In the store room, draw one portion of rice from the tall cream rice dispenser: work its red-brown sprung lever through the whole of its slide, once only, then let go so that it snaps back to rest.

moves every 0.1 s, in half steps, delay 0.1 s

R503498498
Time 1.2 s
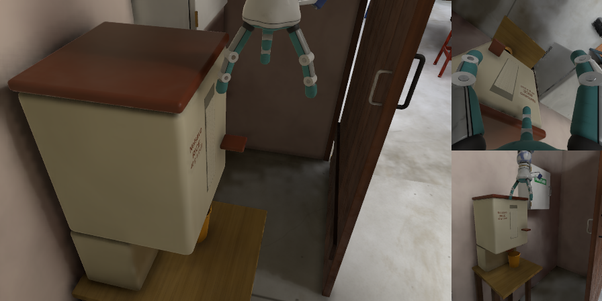C538 R517566385500600500492500400142t500418647i571541647m429541647e580483402

Rt500508503i497498502m503498502
Rt500537510i482492507m517490507
Rt500569507i462482510m536479510
Rt500590489i452476507m546473507
Rt500577476i457478502m542475502
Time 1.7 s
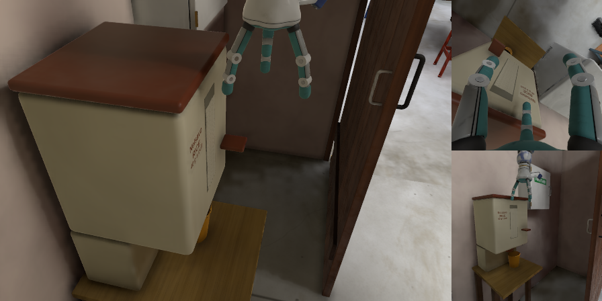C538 R517565385500600500492500400101t500454657i555534653m444532653e580483402

Rt500544479i473486499m526485499
Ri493497499m506496500
Rt500505496i499500499m501499499
Rt500499500i493494491m505497492
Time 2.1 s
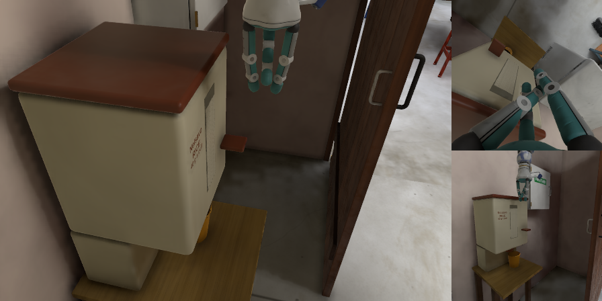C538 R517565385500600500492500400030t500528635i515514656m482510656e580483402

Rt500480512i496494475m510495474
Rt500472514i502497458m502499459
Rt500479509i508502463m495503464
Ri504504478m494506475
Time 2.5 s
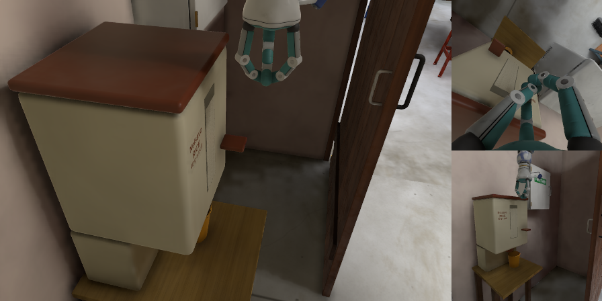C538 R517565386500600500492500400013t500520639i512505634m490503634e580483402

R502498496i502502490m499503488
Rt500495501i502501496m498502496
hold
R502492499501502502500
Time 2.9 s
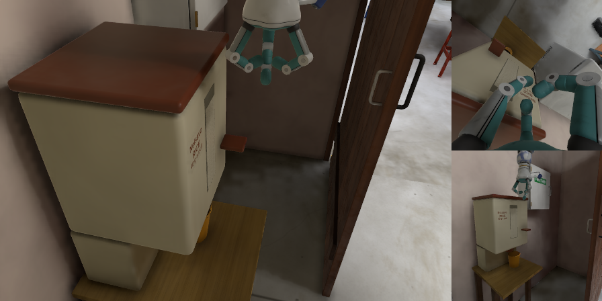C538 R517565385500600500492500400010t500503646i516509609m485508609e580483402

R502484503501504506500
R502472508503510512500
R504458514503518520500
R506458510501520521500
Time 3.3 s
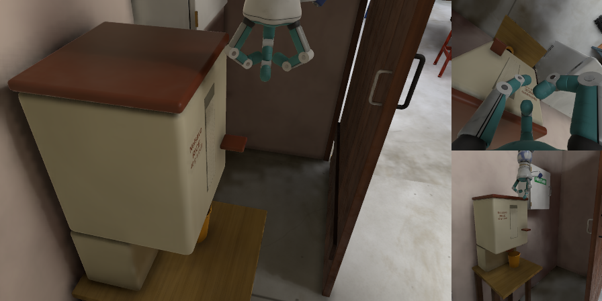C538 R517564386497600501490500401009t500500647i517509608m484509609e582481403

R507470507502516518500
R507484500500510512500
R506490499501506509500
R504492495500504507500
